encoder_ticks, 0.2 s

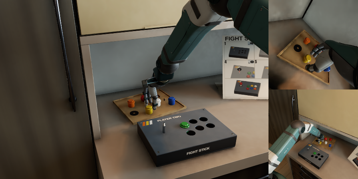R joints 17 59 77 7 0, 728 -195 56, 0 0 -100, 95 -30 0, 42, tips 15 19 125, 24 75 125, 6 76 126. Torso joints 616. Camera 78 362 519, 73 -53 -42, -60 -80 -4
2247,2717,2926,2131,2046,42,15,19,125,24,75,125,6,76,126,616

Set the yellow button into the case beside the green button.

2247,2716,2928,2127,2046,42,15,18,125,24,76,126,6,75,126,616
